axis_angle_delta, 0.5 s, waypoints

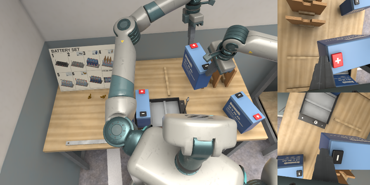R 532 41 370, 17 15 -97, 71 67 22, 0. L 682 182 376, -16 -17 -97, -71 -66 23, 0. Base. Camera -93 35 1072, 46 30 -84, 47 -88 -6

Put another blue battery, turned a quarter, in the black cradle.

right position: -12.0 4.9 1.3; rotation: 0.32 -0.28 -0.90 11.7
left position: -12.3 0.2 1.3; rotation: -0.26 0.29 -0.92 11.4
base: 0.0 0.0 0.0
